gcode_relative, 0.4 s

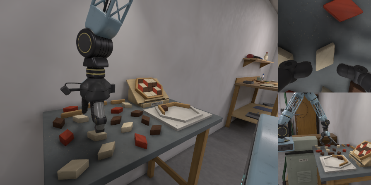R 583 145 56, 1 0 -100, 96 -29 1, 40, tips 0 -33 158, 30 122 159, 0 31 161, -30 125 157. Base. Camera 183 343 295, 68 -69 -24, -70 -71 7

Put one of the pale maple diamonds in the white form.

G91 G1 X1.8 Y-0.9 Z-14.2 A0.0 B0.0 C0.0 S40.2
